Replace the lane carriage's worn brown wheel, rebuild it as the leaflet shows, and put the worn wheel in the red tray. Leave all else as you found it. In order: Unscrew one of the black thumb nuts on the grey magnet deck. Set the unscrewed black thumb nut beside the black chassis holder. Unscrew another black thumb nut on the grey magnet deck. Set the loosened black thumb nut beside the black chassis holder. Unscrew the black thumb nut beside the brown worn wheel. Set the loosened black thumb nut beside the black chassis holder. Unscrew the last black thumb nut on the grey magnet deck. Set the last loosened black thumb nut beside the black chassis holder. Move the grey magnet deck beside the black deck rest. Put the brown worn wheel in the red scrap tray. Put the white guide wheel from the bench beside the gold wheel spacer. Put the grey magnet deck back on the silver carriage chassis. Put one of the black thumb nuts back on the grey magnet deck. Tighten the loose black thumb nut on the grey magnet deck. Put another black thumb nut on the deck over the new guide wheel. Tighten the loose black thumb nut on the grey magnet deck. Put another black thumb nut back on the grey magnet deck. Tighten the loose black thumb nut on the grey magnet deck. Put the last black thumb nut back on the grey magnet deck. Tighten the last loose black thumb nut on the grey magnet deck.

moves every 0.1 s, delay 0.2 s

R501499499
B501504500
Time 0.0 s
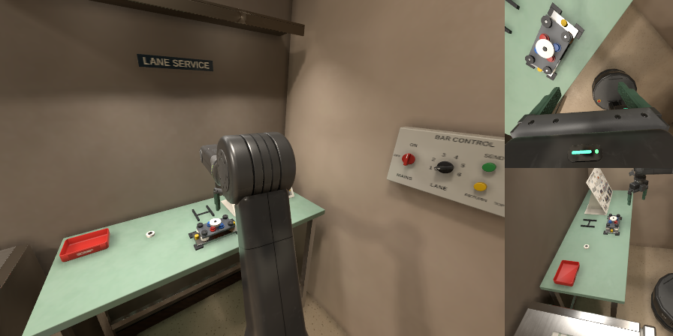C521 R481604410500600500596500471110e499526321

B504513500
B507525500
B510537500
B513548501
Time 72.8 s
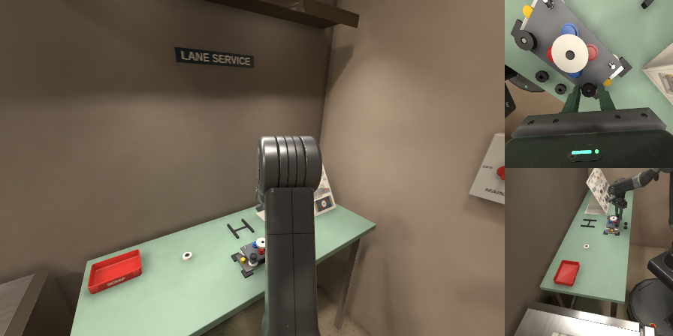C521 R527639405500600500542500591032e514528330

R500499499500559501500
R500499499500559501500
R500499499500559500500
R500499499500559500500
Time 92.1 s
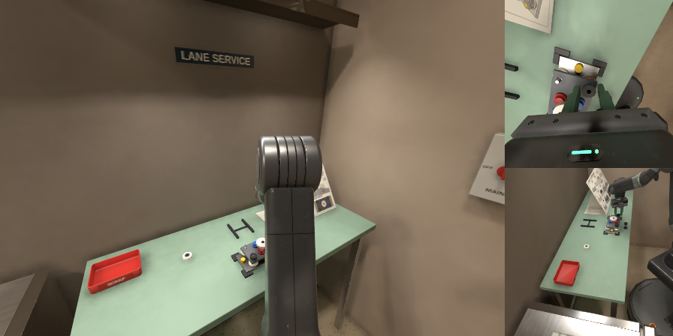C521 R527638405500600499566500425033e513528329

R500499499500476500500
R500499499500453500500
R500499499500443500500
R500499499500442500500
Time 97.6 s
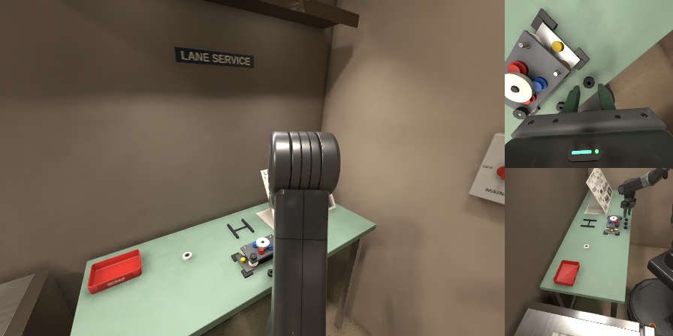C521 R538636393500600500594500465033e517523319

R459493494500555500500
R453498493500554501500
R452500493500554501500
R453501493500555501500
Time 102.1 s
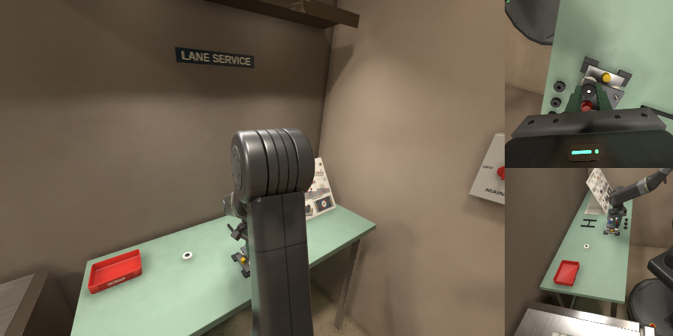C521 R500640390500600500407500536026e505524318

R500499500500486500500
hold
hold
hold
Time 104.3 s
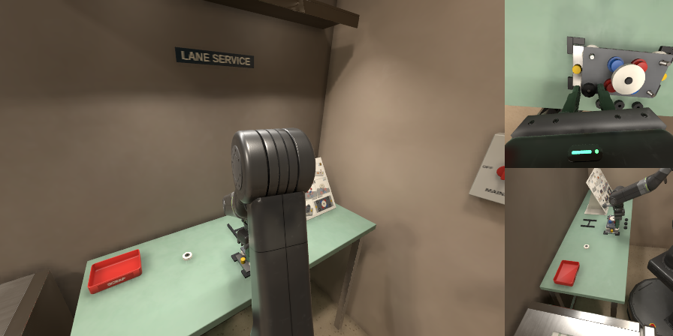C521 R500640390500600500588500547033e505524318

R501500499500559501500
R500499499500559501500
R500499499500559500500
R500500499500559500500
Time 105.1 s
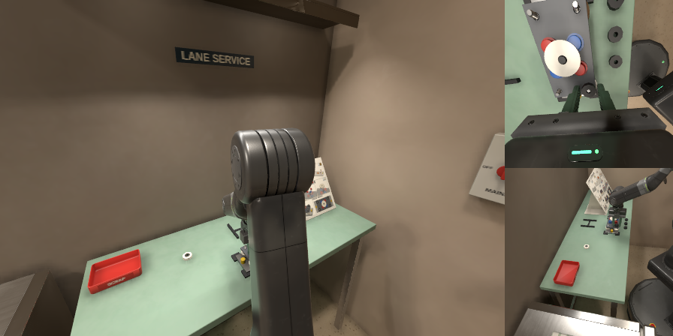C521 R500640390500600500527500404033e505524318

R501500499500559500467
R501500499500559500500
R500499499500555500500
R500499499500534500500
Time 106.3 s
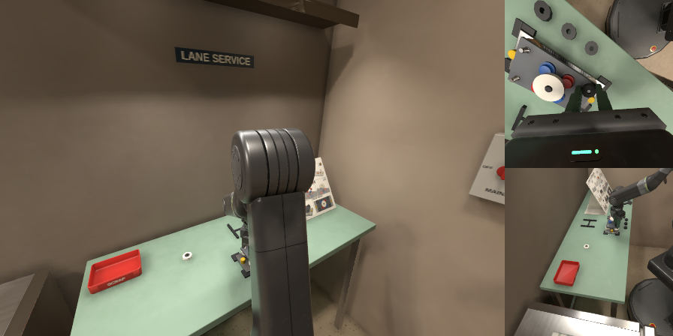C521 R500640390500600500489500401026e505524318

R500499499500442500500
R500499499500442500500
R500499499501441500500
R500499499500441500500
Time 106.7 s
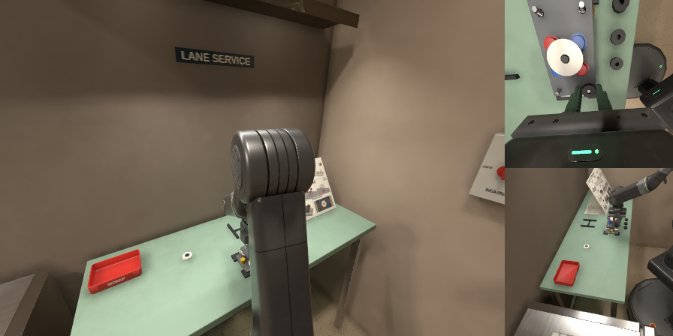C521 R500640390500600500570500429026e505524318

R500499499500441500500
R500499499500441500500
R500499499500441500500
R500499499500441500500
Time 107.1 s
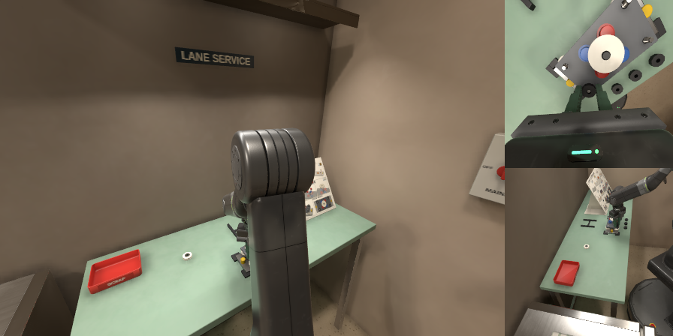C521 R500640391500600500599500510026e505524318

R501499499500441500500
R501499499500441500500
R501499499500442500500
R501499499500442500500
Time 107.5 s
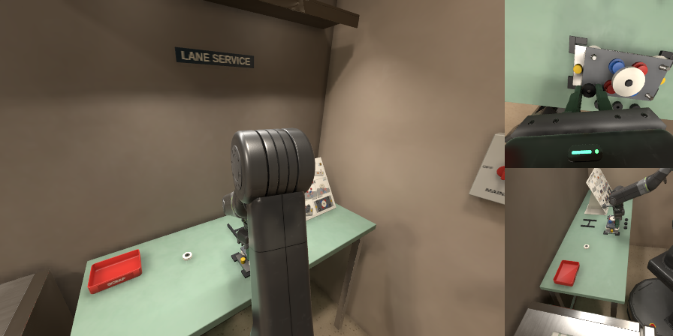C521 R500640390500600500554500584026e505524318

R501499499501441500500
R501499499501441500500
R501499499500441500500
R501499499500441500500
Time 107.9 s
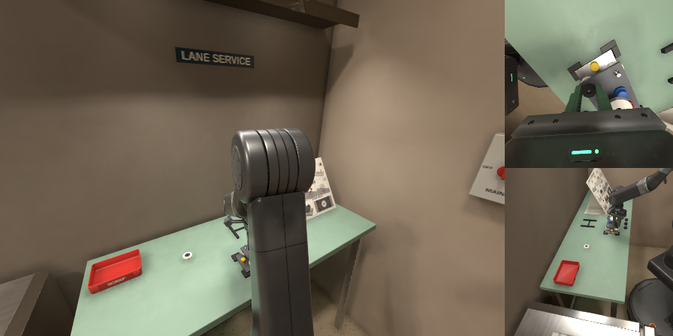C521 R500640390500600500469500595026e505524318

R501499499501441500500
R501499499501441500500
R500499500500445500510
R500499500500465500507
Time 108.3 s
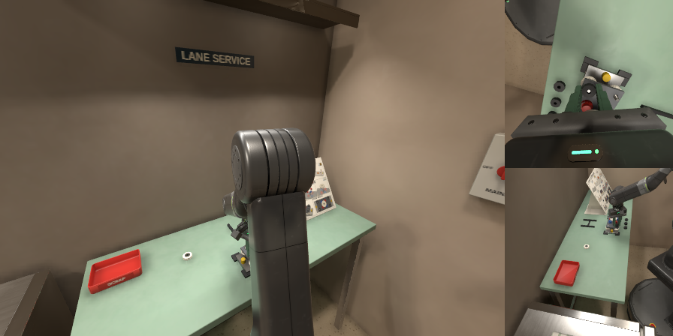C521 R500640390500600500407500536026e505524318

R500499500501487500500
R501499499501497500500
hold
hold
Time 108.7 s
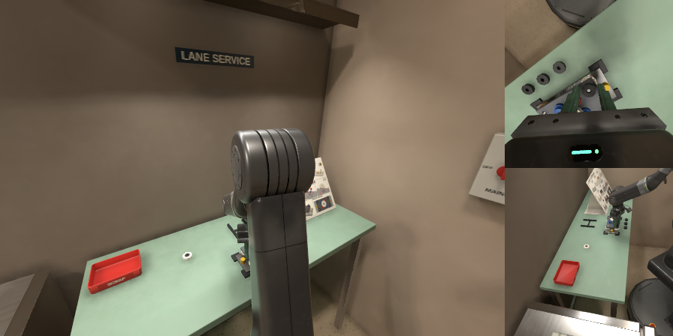C521 R500640391500600500400500493033e505524317

hold
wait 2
R500500499500525500500
R500500499500550501500
R500500499500558501500
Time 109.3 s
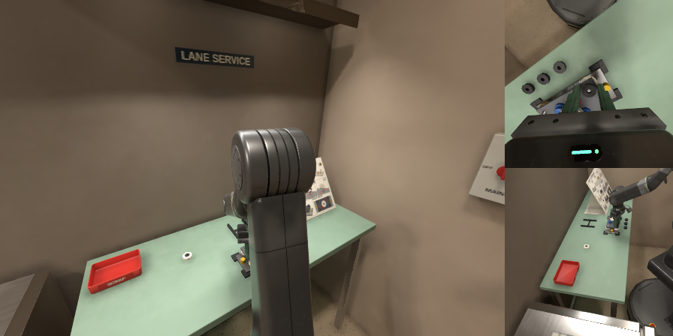C521 R500640390500600500400500498033e505524317

R500499500499559500500
R500499500499559500500
R501500499500559500500
R501500499500559500500
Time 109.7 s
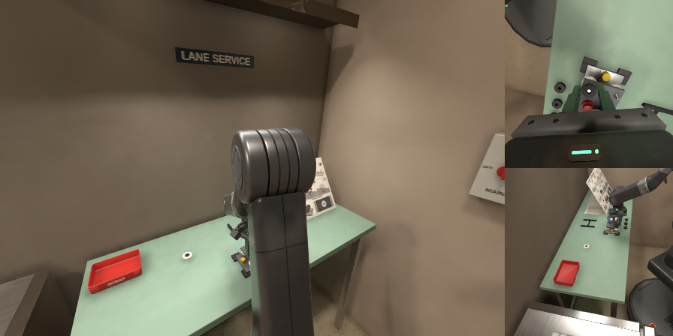C521 R500640391500600500435500576033e505524318

R500499499500559500500
R500499499500559500500
R501500499500559500500
R501500500500559500500
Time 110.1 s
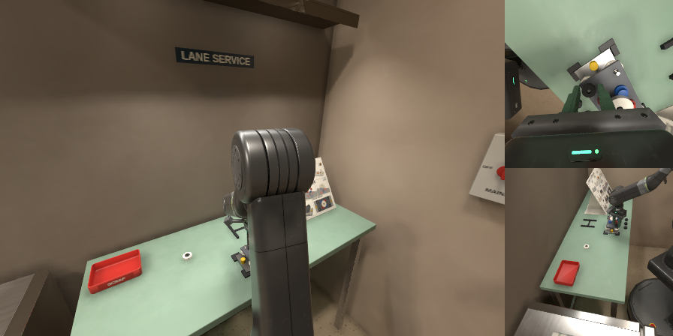C521 R500640390500600500518500598033e505524318

R500500500500559500500
R500499499500559500500
R500499499500559501500
R500499499500559501500
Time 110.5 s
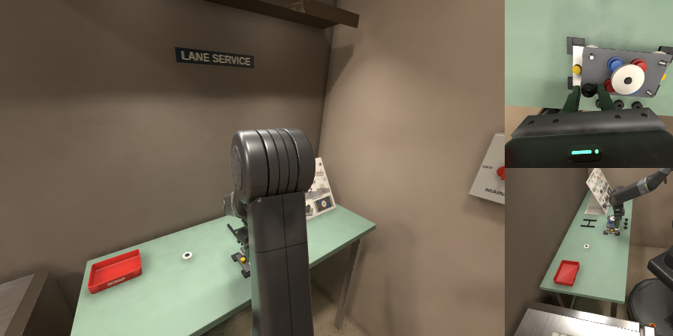C521 R500640391500600500588500547033e505524318

R501500499500559500500
R501500499500559500500
R500500499500559500500
R500499499500559501500
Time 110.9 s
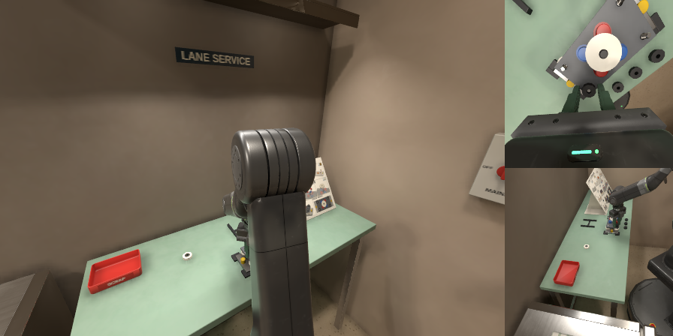C521 R500640390500600500592500461033e505524318

R500499500500559501500
R501500500500559500500
R501500499500559500500
R500500499500559500500
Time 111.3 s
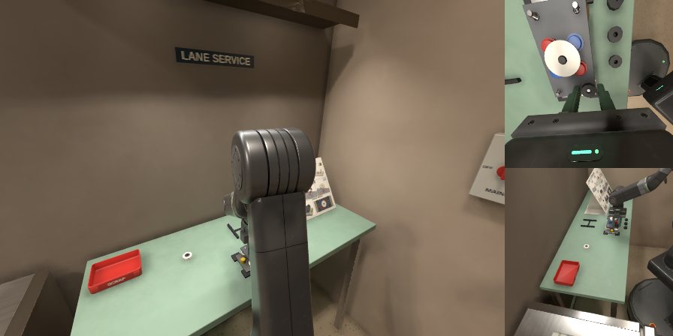C521 R500640391500600500527500404033e505524318

R500499499500559500467
R500499499500559500500
R500499499500555500500
R501500499500534500500
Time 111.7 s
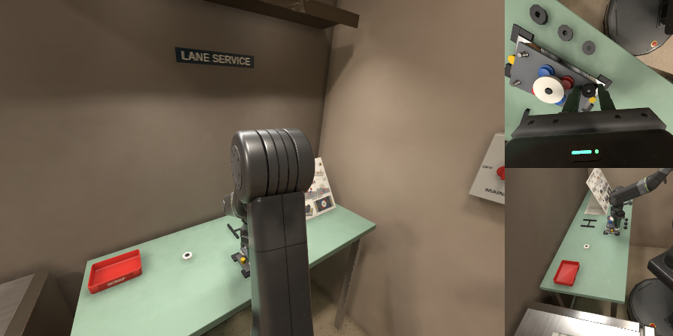C521 R500640390500600500442500419033e505524318

R500500499500507500500
R500500499500476500500
R500500499500453500500
R500500499500443500500
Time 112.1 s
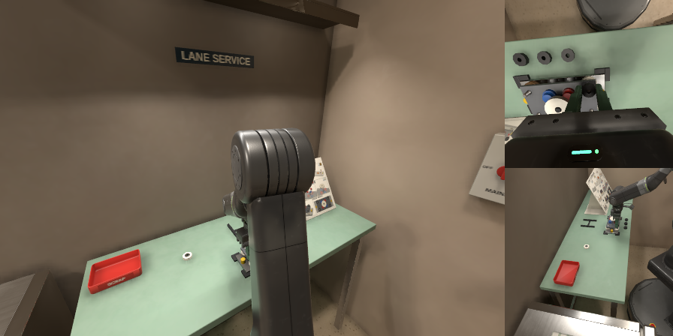C521 R500640390500600500418500443025e505524318

R501500499500441500500
R501500499500441500500
R501500499500441500500
R500500499500441500500
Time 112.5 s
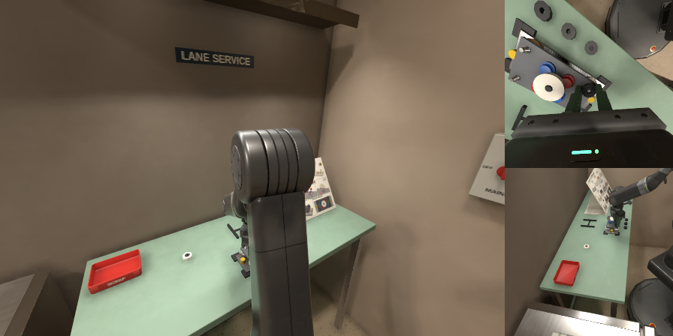C521 R500640390500600500489500401025e505524318

R500500499500441500500
R500500499500441500500
R500500499500442500500
R500500499500442500500
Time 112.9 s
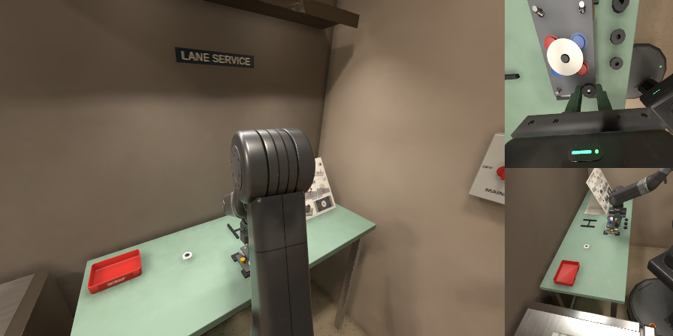C521 R500640390500600500571500429025e505524318

R501500499500441500500
R501500499500441500500
R500500499500441500500
R500500499500441500500
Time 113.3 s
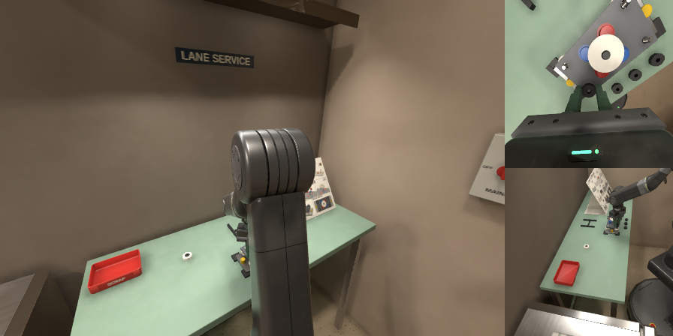C521 R500640390500600500599500510025e505524318

R500500499500441500500
R500500499500441500500
R500500499500441500500
R500500499500441500500
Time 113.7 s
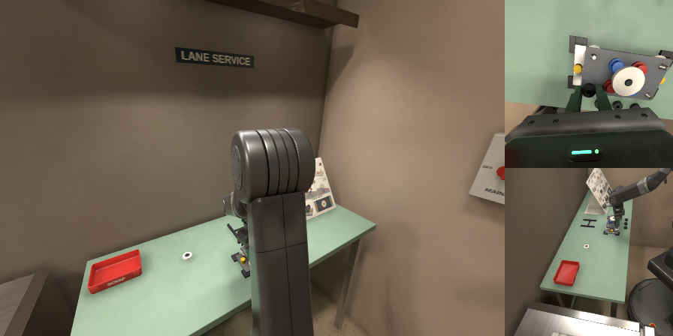C521 R500640390500600500554500584025e505524318

R500500499500442500500
R500500499500442500500
R500500499500441500500
R500500499500441500500
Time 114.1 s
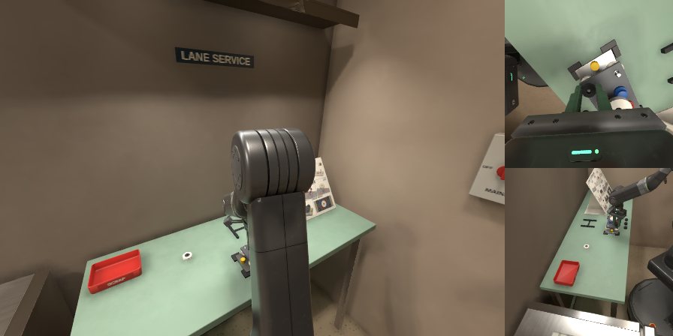C521 R500640390500600500469500595025e505524318

R500500499500441500500
R500500499500441500500
R500500499500445500510
R500500499500465500508
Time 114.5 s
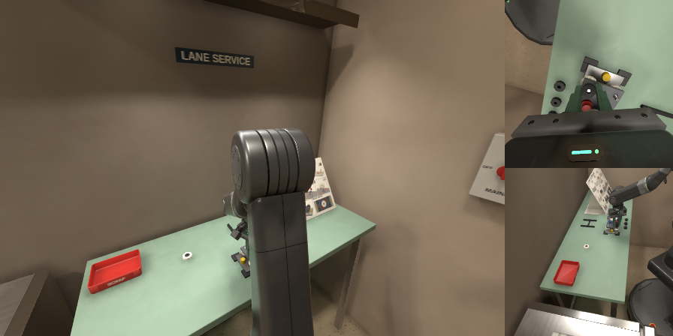C521 R500640390500600500407500536025e505524318

R500500499500486500500
hold
hold
R501499500
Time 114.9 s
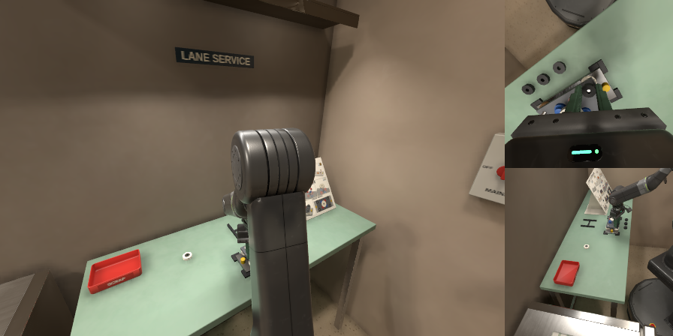C521 R500640390500600500400500493035e505524318

hold
hold
hold
R500500499500525501500
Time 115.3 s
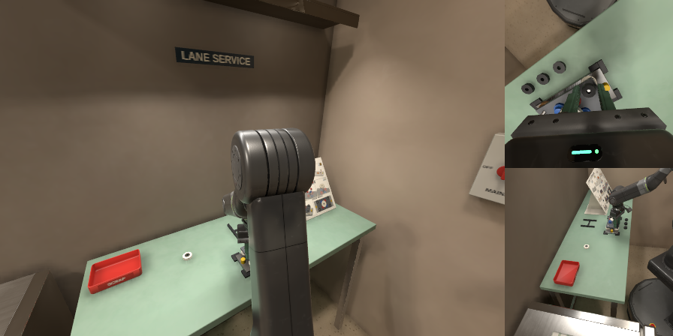C521 R500640390500600500400500493033e505524318

R500500499500550501500
R501499499500558500500
R501499499500559500500
R500499499500559500500
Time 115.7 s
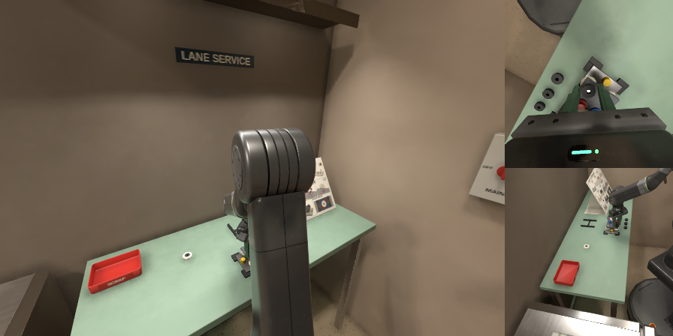C521 R500640390499600500413500550033e505524318

R500499500500559500500
R500500500500559500500
R501500499500559500500
R501500499500559500500
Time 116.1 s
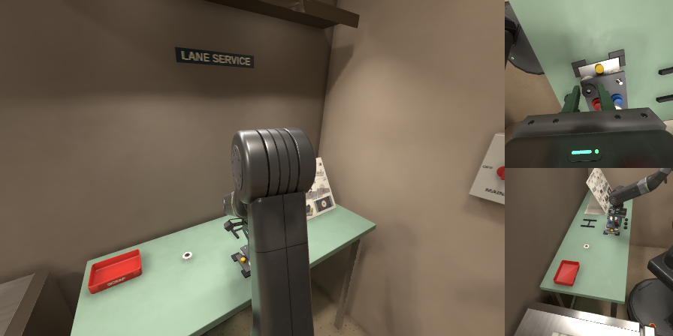C521 R500640391500600500485500599033e505524317

R500499499500559500500
R500499499499559501500
R500499499500559501500
R501500500500559500500
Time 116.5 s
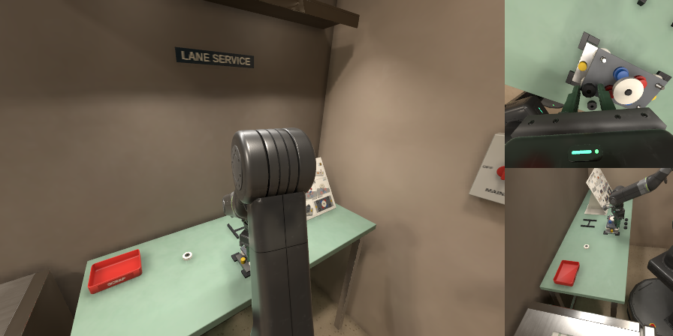C521 R500640390500600500568500574033e505524317

R501500499500559500500
R500500499500559500500
R500499499500559501500
R500499500500559501500
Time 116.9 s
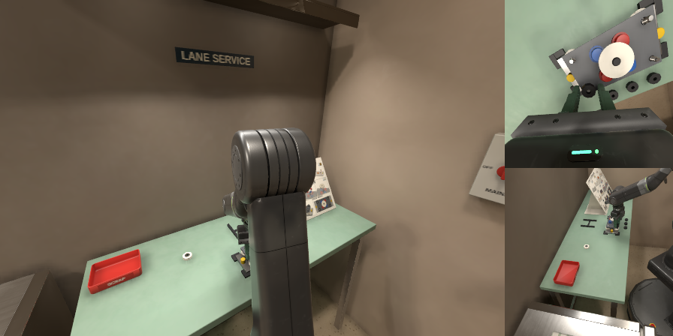C521 R500640390500600500600500493033e505524317

R501499500500559500500
R500500499499559500500
R500500499500559501500
R501499499500559501500
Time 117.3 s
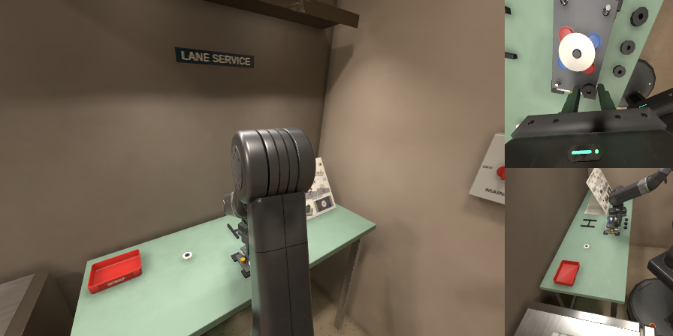C521 R500640390500600500557500418033e505524318

R501499499500559500500
R500500499500559500500
R500500499500559500467
R500499499500559500500
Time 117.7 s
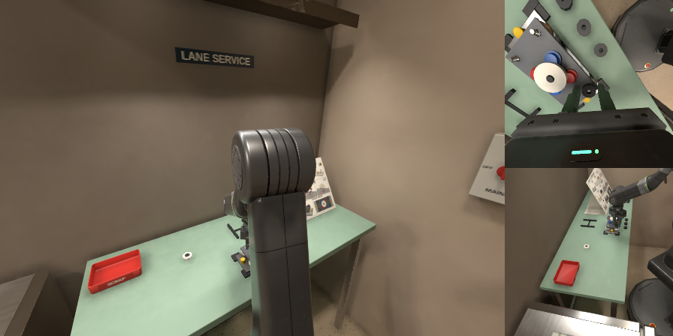C521 R500640390500600500471500404033e505524318

R500499500500555500500
R501499500500534500500
R501499499500507500500
R500499499500476500500
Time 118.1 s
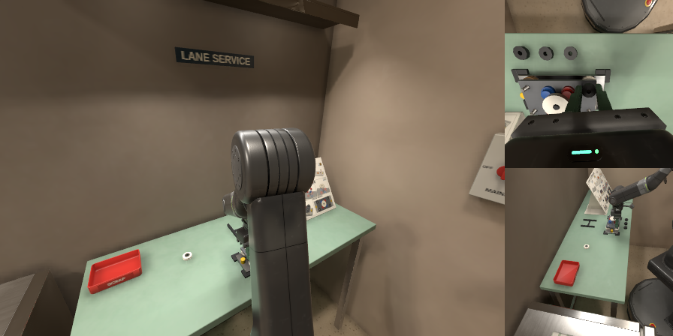C521 R500640390500600500414500448025e505524318

R500499499500452500500
R500499499500443500500
R501499499500442500500
R501499499500441500500
